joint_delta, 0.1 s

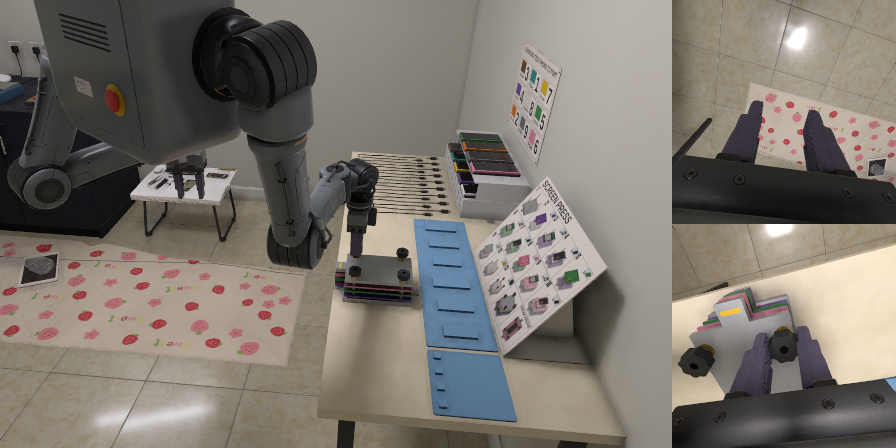R joints 8 -2 -25 84 38 -93 46, 449 -122 99, 0 -1 -100, 85 53 0, 29. L joints -32 7 -1 134 29 -102 16, 244 292 188, 1 -1 -100, -65 76 -2, 44. Torso joints 613. Base. Camera -447 -761 828, 67 53 -52, 64 -77 3

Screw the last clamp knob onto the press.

R516488483476639505674494
